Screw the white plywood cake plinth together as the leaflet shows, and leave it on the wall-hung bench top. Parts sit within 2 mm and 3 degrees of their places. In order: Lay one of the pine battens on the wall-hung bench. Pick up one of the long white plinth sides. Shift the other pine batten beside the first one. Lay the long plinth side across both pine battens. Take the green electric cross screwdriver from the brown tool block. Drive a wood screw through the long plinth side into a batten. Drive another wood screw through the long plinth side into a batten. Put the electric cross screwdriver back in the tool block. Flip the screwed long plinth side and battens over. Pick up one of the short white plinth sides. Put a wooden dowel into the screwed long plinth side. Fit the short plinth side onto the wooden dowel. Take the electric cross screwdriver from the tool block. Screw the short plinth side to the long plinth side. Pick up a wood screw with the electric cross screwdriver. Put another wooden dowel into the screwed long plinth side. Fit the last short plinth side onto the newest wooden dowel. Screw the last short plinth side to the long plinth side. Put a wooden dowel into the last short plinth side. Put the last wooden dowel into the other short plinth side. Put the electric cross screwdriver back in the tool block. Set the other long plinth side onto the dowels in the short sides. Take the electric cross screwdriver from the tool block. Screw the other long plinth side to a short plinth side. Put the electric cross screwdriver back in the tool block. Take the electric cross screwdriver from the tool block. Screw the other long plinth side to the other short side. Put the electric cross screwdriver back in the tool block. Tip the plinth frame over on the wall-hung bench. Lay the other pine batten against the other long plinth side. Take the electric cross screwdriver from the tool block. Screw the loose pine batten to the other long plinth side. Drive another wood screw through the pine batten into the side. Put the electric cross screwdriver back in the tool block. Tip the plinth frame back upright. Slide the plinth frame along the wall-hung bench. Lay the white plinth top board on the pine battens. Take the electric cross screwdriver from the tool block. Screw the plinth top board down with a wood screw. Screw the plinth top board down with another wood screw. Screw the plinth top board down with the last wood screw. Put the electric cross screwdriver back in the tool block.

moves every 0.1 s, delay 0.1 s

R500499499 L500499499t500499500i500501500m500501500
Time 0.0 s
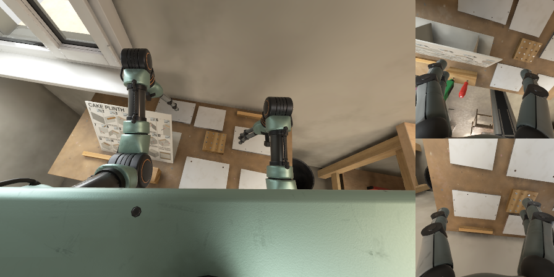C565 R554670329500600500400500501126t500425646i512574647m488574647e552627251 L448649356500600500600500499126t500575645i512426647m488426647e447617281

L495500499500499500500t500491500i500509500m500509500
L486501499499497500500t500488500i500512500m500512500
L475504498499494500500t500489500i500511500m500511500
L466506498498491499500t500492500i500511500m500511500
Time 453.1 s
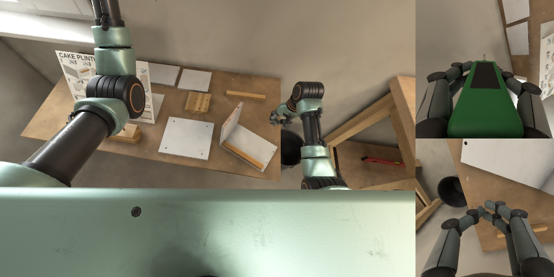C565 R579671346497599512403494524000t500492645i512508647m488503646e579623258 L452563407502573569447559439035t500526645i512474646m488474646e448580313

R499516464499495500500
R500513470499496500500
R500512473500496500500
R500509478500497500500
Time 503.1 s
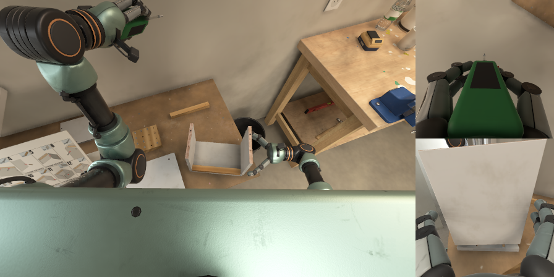C565 R541669314400500504504500600126t500410636i512589637m488588637e584624248 L455566361524543587432571483035t500526645i512474646m488474646e442615284

hold
hold
R508500498
R517499498500500499500
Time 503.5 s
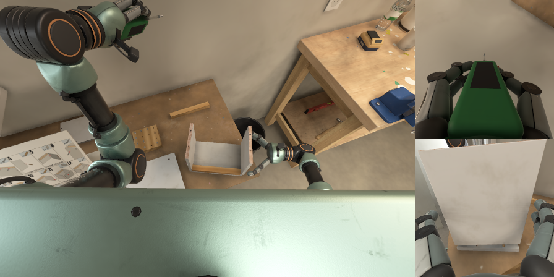C565 R541669314400500504504500600126t500410636i512589637m488590637e584623248 L455566361524543587432571483035t500526645i512474646m488474646e442615284

R525494499500499497500
R530487499499498494500
R524476500499497489500
R512468501499497485500
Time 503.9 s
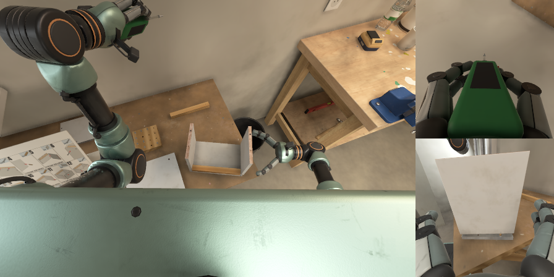C565 R551666314400504502502501600126t500410636i512589637m488590637e590621247 L455566361524543587432571483035t500526645i512474646m488474646e442615284

R505463501498496483500
R503462501498496484500
R503463502498496484500
R503464502498496484500
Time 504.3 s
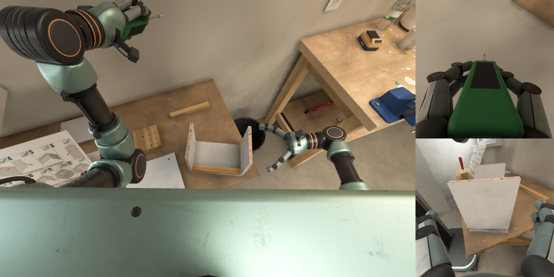C565 R554653315404528497497504600126t500410636i512589637m488590637e602616240 L455566361524543587432571483035t500526645i512474646m488474646e442615284

R502464502498496484500
R502463502498496483500
R502463501498496483500
R502464501499496484500
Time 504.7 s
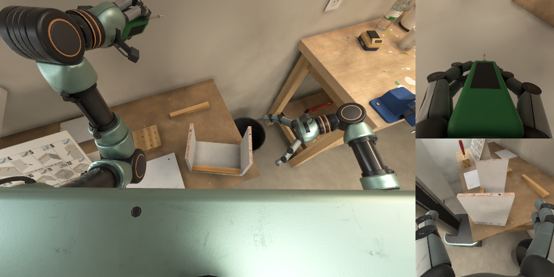C565 R556636316416553489493509599126t500410636i512589637m488590637e612608244 L455566361524543587432571483035t500526645i512474646m488474646e442615284

R502467501499496486500
R502469501498496487500
R502474501498497488500
R501480501499498491500
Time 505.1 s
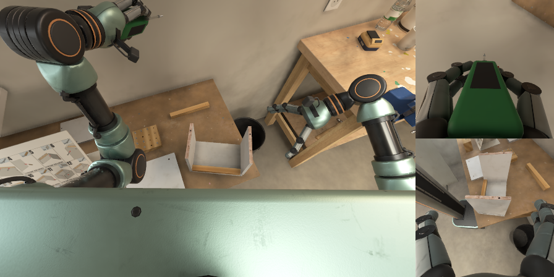C565 R557625317428568484490512599126t500410636i512589637m488590637e614606250 L455566361524543587432571483035t500526645i512474646m488474646e442615284

R500485500499498493500
R500490499
R499494499500499498500
R500498498
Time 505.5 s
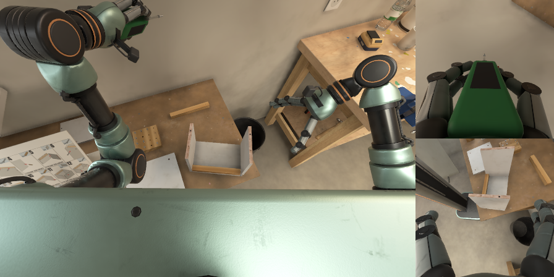C565 R558618317436575481489515598126t500410636i512589637m488590637e611606257 L455566361524543587432571483035t500526645i512474646m488474646e442615284

hold
hold
hold
hold
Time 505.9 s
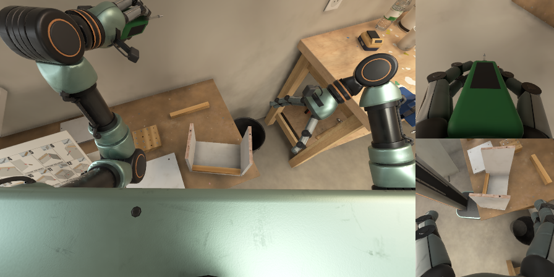C565 R558618317437575481488515598126t500410636i512589637m488590637e611606257 L455566361524543587432571483035t500526645i512474646m488474646e442615284

hold
B499499502
B498496508
B496492515
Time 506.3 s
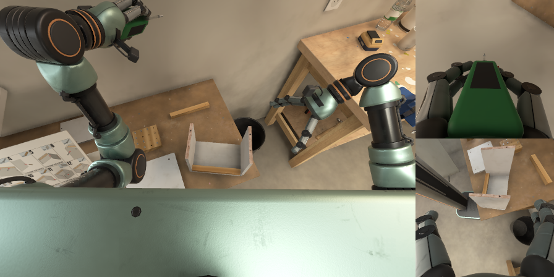C565 R558618317437575481488515598126t500410636i512589637m488590637e612606257 L455566361524543587432571483035t500526645i512474646m488474646e442615283

B494489523
B492485530
B491481537
B490478543
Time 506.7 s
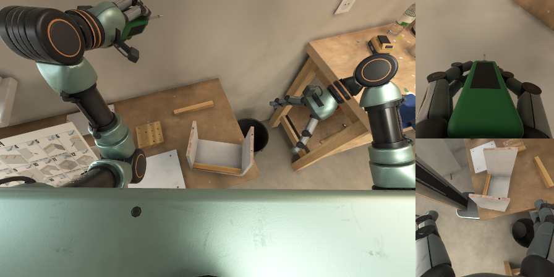C565 R558618317437575481488515598126t500410636i512589637m488590637e612606257 L455566361524543587432571483035t500526645i512474646m488474646e443615283

B488475550
B487472556
B486470561
B484467566
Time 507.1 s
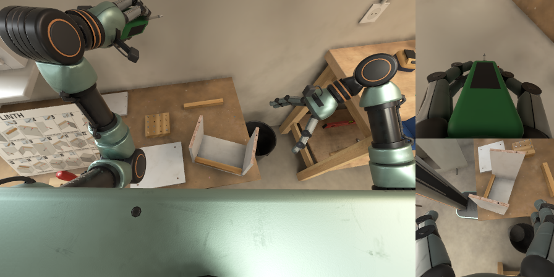C565 R558618317437575481488515598126t500410636i512589637m488590637e611606257 L455566361524543587432571483035t500526645i512474646m488474646e442615284

B483464570
B483461576
B483461577
B481459582
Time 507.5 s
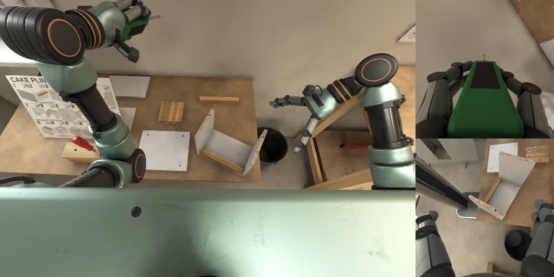C565 R558618317437575481488515598126t500410636i512589637m488590637e612606257 L455566361524543587432571483035t500526645i512474646m488474646e443615284

B481458584
B481457585
B481456585
B480456586
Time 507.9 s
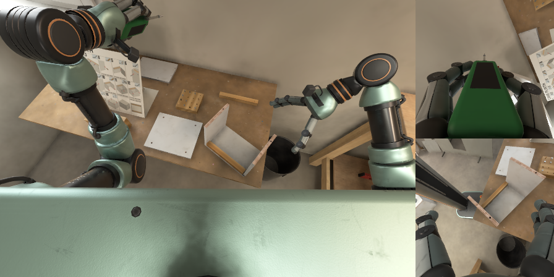C565 R558618317437575481488515598126t500410636i512589637m488590637e611606257 L455566361524543587432571483035t500526645i512474646m488474646e442615284

B481456587
B481457586
B481458583
B482459580
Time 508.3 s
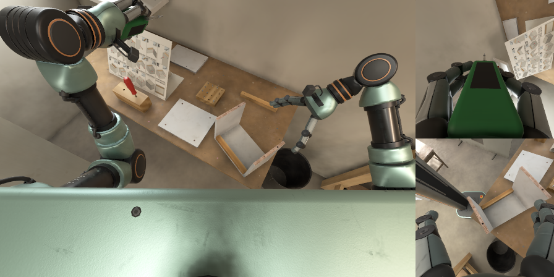C565 R558618317437575481488515598126t500410636i512589637m488590637e611606258 L455566361524543587432571483035t500526645i512474646m488474646e442615284

B483461577
B483462574
R500499499 B484466568
B485467566
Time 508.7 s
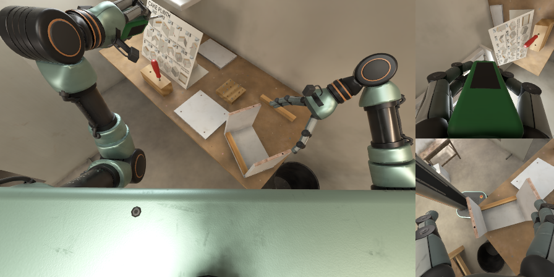C565 R558618317437575481488515598126t500410636i512589637m488590637e612606259 L455566361524543587432571483035t500526645i512474646m488474646e442615281

B486471559
B487472555
B488476547
B490479541
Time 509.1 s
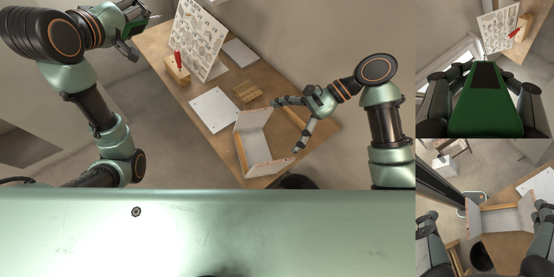C565 R558618317437575481488515598126t500410636i512589637m488590637e611606258 L455566361524543587432571483035t500526645i512474646m488474646e442615284

B492483534
B493487527
B495491520
B497494513
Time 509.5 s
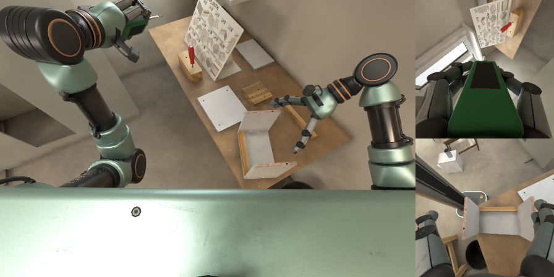C565 R558618317437575481488515598126t500410636i512589637m488590637e610606258 L455566361524543587432571483035t500526645i512474646m488474646e442615284

hold
hold
hold
hold
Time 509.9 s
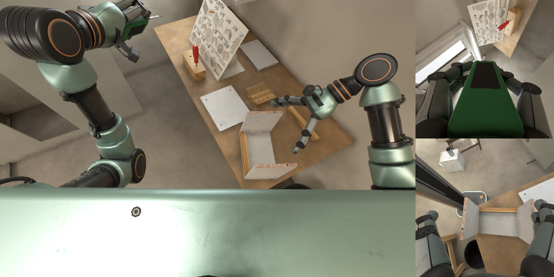C565 R558618317437575481488515598126t500410636i512589637m488590637e611606257 L455566361524543587432571483035t500526645i512474646m488474646e442615284

hold
hold
hold
hold
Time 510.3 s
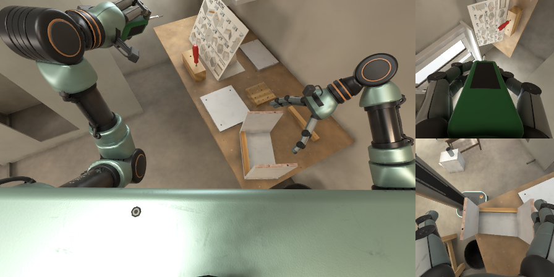C565 R558618317437575481488515598126t500410636i512589637m488590637e611606257 L455566361524543587432571483035t500526645i512474646m488474646e442615284

hold
hold
hold
hold
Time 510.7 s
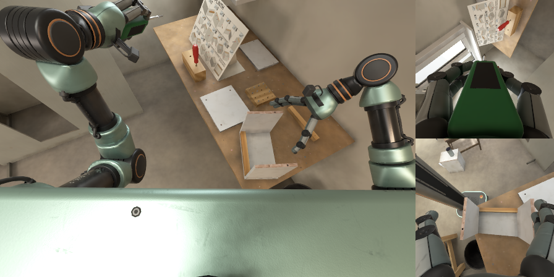C565 R558618317437575481488515598126t500410636i512589637m488590637e611606257 L455566361524543587432571483035t500526645i512474646m488474646e442615284

hold
R503499499501499499500t500505504i500494504m500492505 L500503496498502501500
R506499499502498498500t500512508i500487508m500485509 L500507493497505502500
R511499498503497496500t500513508 L500513489495508503500
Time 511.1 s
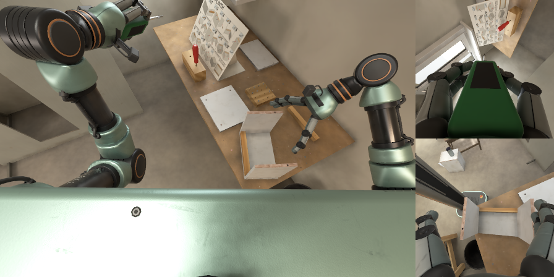C565 R559618317437576481488515598126t500411637i512588638m488588638e611606257 L456567361524544586431571483035t500526645i512474646m488474646e442615284

R513499498504496495500t500513506i500488506m500487505 L501516486493511504500
R516501497504495494500t500510503i500489503m500488502 L502520483492513505500
R519503497504495494500t500507502i500490502m500489501 L502523482491515504500
R521507496505496492500i500487501m500487501 L503526481490516503500
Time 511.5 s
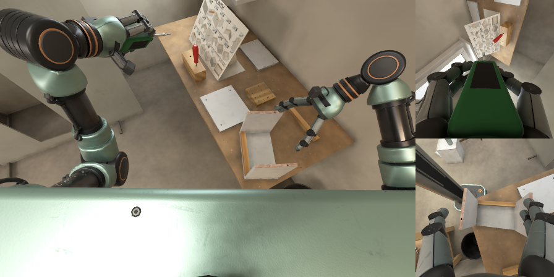C565 R566619317445581482482510598126t500427645i512571646m488569646e617601256 L457576355535555576424564489035t500526645i512474646m488474646e424616279

R520511495505496492500t500503500i500487500m500488500 L503526481490516503500
R518515493505497491500t500507500i500488500m500488500 L503527480490517502500
R516518492504498491500t500510500i500489500m500489500 L503528480491517501500
R513520491504499491500t500510500i500488500m500488500 L503528480491517499500
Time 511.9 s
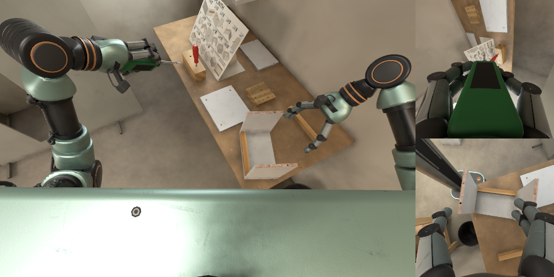C565 R573624316454588485479506598108t500432646i512558647m488556647e621598252 L459586348547565559420560497035t500526645i512474646m488474646e412615274

R512520491504500491500t500509499i500488500m500488500 L503529480491516498500
R510520490505500491500t500509499i500488500m500488500 L503531479491516496500
R509518489505499491500t500509500i500488500m500488500 L504531479491516495500
R507515489505499491500t500510500i500488500m500488500 L504531479492516494500
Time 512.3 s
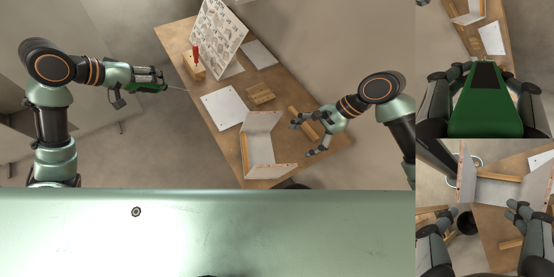C565 R579634312468594491478502598079t500446645i512543647m488541647e626593243 L461602338563570535424564509035t500526645i512474646m488474646e401614263

R506513489505499491500t500510500i500488500m500489500 L504533478492516493500
R506511490505499491500t500510500i500495500m500495500 L504535477492514491500
R505509490505499492500t500510500i500495500m500496500 L504536476492513490500
R504506490505499492500t500512500i500496500 L504536475492512489500
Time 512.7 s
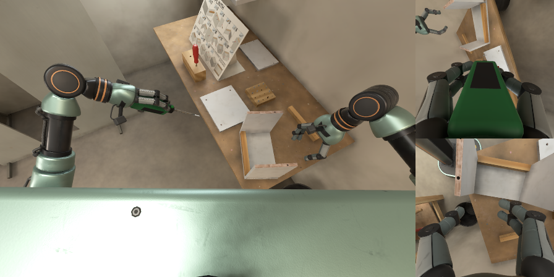C565 R583640308481598497477498597057t500457646i512532647m488530647e629588238 L464617328576564511435574517035t500526645i512474646m488474646e401616253

R504506490505498492500t500512500m500498500 L505538474492511487500
R505507491505499491500t500505499i500495499m500494499 L506540474493509486500
R506509491505501492500t500517495i500485496m500485496 L506542473493507485500
R507515489503504493500t500504499i500497499m500497499 L506542472493504484500
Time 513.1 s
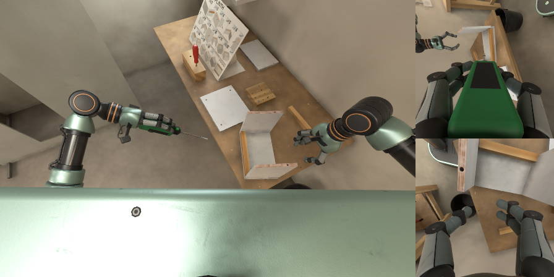C565 R585643306491600503475495597043t500468645i512528647m488528647e630586235 L466631319586550494451586517035t500526645i512474646m488474646e404619246

R508520488501506494500t500500501i500504501m500504501 L506544470494502483500
R507523488500508497500i500508502 L506543471495500484500
R506522488499508499500 L506541472495498485500
R504519489498507500500 L505536476496496488500
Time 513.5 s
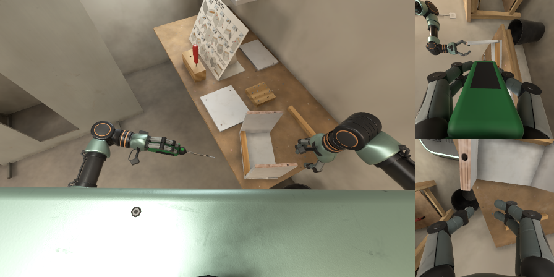C565 R588651302500600506482494598037t500472645i512526646m488526646e628588229 L469650307596526487475596510035t500526645i512474646m488474646e412623236

R503517490497506500500 L505533477496495489500
R502515491497505500500 L504527480497495491500
R501512491498504500500 L503523483497495493500
R501510492499504500500 L503519486498496495500
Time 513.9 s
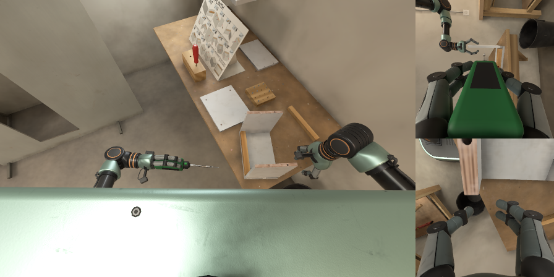C565 R589659298500600502491498600040t500471645i512528646m488527647e624593225 L472663298599508493492600503035t500526645i512474646m488474646e418624231

R500507494499503500500 L502515488499496496500
R500505496499502500500 L501510491499497498500
R500503497 L501507494499498499500
hold
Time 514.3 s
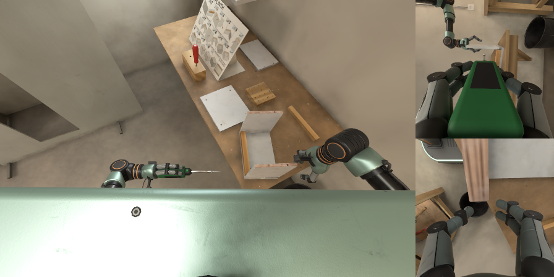C565 R590662295500600500496499600040t500471645i512528646m488527647e622595223 L473670293600501498499600500035t500526645i512474646m488474646e420625229

hold
hold
hold
hold
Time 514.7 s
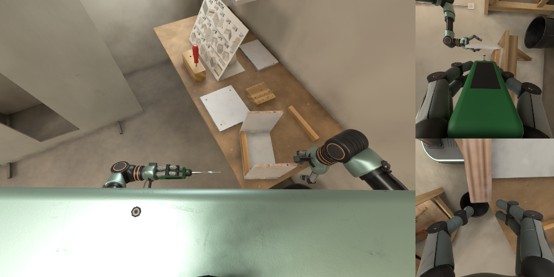C565 R590663295500600500496500600040t500471645i512528646m488527647e621595222 L473671293600501499499600500035t500526645i512474646m488474646e421625229

hold
hold
hold
hold
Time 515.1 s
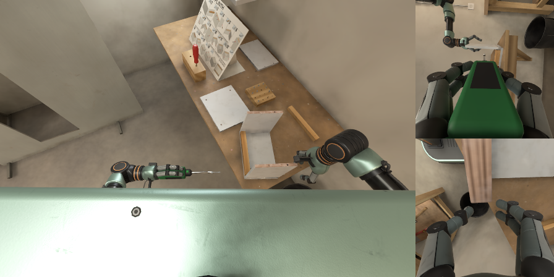C565 R590663295500600500496500600040t500471645i512528646m488527647e621595223 L473671293600501499499600500035t500526645i512474646m488474646e421625229

hold
hold
R494501499
R487502498
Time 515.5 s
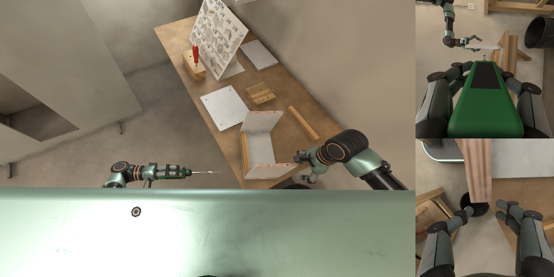C565 R590663295500600500496500600040t500471645i512528646m488527647e621595222 L473671293600501499499600500035t500526645i512474646m488474646e421625229

R478502498
R473502498
R470503498
R470503498
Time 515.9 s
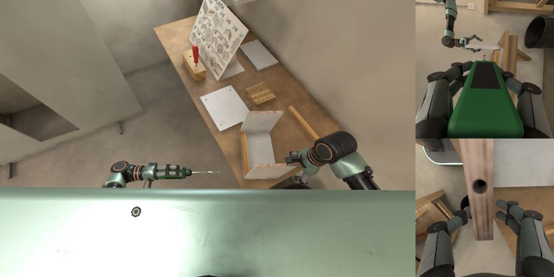C565 R580664295500600500496500600040t500471645i512528646m488527647e601613218 L473671293600501499499600500035t500526645i512474646m488474646e421625229

R474503498
R479503499
R487505499
R494506499
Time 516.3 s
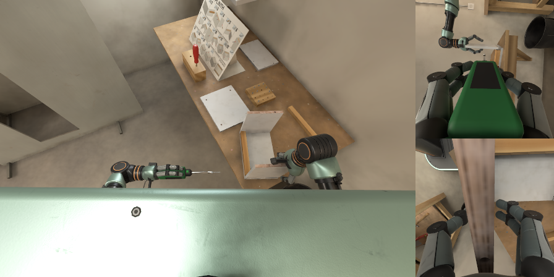C565 R571666294500600500496500600040t500471645i512528646m488527647e585620217 L473671293600501499499600500035t500526645i512474646m488474646e421625229

R499504499
hold
hold
hold
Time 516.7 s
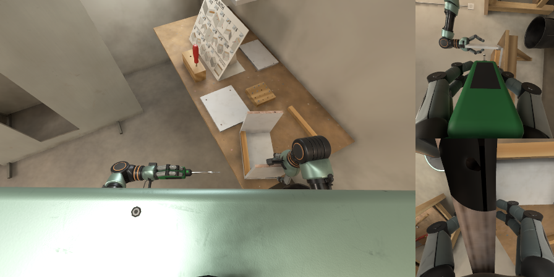C565 R569668294500600500496500600040t500471645i512528646m488527647e580622216 L473671293600501499499600500035t500526645i512474646m488474646e421625229

hold
hold
hold
hold
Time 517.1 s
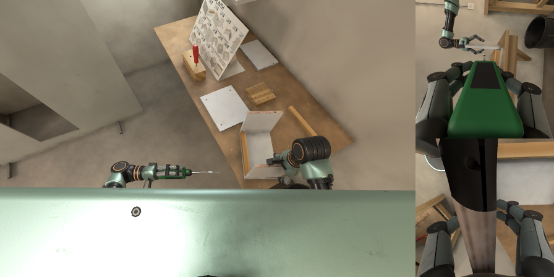C565 R569668294500600500496500600040t500471645i512528646m488527647e580622216 L473671293600501499499600500035t500526645i512474646m488474646e421625229

hold
hold
R500501500
R500503500
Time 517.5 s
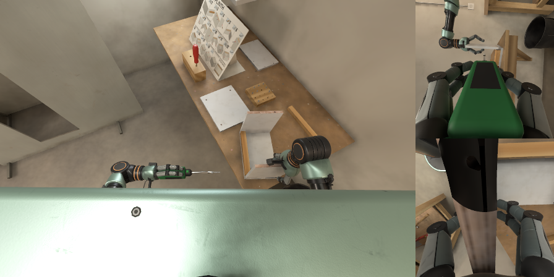C565 R569668294500600500496500600040t500471645i512528646m488527647e580622216 L473671293600501499499600500035t500526645i512474646m488474646e421625229

R500504499
R500505499
R501506499
R501507499
